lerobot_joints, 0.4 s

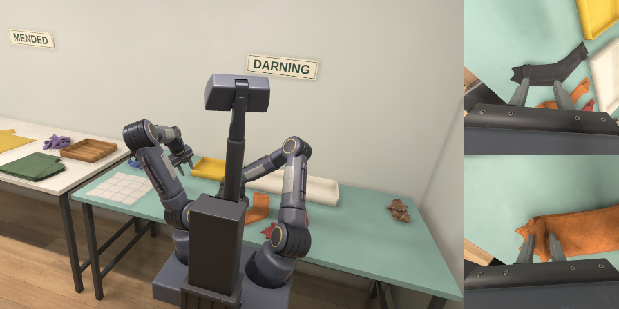R joints -26 51 20 105 -43 48 28, 355 66 16, 0 0 -100, 74 -67 0, 26. L joints -20 -9 -35 112 -9 51 39, 390 334 214, 39 -18 -91, 73 -54 42, 44. Torso joints 456. Base. Camera -789 -181 861, 89 22 -40, 28 -96 8
{"right_j1.pos": -26.3, "right_j2.pos": 51.4, "right_j3.pos": 20.1, "right_j4.pos": 104.9, "right_j5.pos": -42.6, "right_j6.pos": 48.4, "right_j7.pos": 28.3, "right_grip.pos": 23, "left_j1.pos": -19.9, "left_j2.pos": -9.4, "left_j3.pos": -35.0, "left_j4.pos": 112.2, "left_j5.pos": -9.5, "left_j6.pos": 51.3, "left_j7.pos": 39.3, "left_grip.pos": 40, "t1.pos": 456.0, "forward.pos": 0.0, "left.pos": 0.0, "turn_left.pos": 0.0}

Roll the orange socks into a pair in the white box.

{"right_j1.pos": -25.8, "right_j2.pos": 51.5, "right_j3.pos": 19.9, "right_j4.pos": 105.0, "right_j5.pos": -42.8, "right_j6.pos": 48.0, "right_j7.pos": 27.9, "right_grip.pos": 18, "left_j1.pos": -19.9, "left_j2.pos": -9.4, "left_j3.pos": -35.0, "left_j4.pos": 112.2, "left_j5.pos": -9.5, "left_j6.pos": 51.4, "left_j7.pos": 39.3, "left_grip.pos": 40, "t1.pos": 455.8, "forward.pos": 0.1, "left.pos": 0.0, "turn_left.pos": 0.0}
